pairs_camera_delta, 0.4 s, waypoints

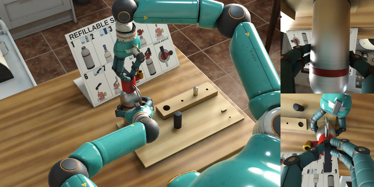R -35 -62 1201, 4 72 70, -80 44 -41, 9, tips 0 -13 144, 12 14 146, -12 13 146. L -25 38 1313, -20 -30 93, -96 23 -13, 64, tips 0 46 145, 12 -36 146, -12 -36 146. Base. Camera 1916, -6 -70 -71

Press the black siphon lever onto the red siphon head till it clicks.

R: position x=+0 y=-1 z=-1 rotation rx=+0.1 ry=-0.1 rz=+0.1 grip=+5 thumb thumb_x=+0 thumb_y=-3 thumb_z=+0 index index_x=+0 index_y=+3 index_z=+0 middle middle_x=+0 middle_y=+3 middle_z=+0 | L: position x=+0 y=+1 z=+0 rotation rx=-0.1 ry=-0.1 rz=-0.1 grip=-14 thumb thumb_x=+0 thumb_y=-38 thumb_z=-10 index index_x=+0 index_y=+30 index_z=-8 middle middle_x=+0 middle_y=+30 middle_z=-8 | base forward=-1 left=+0 turn_left=+0.0
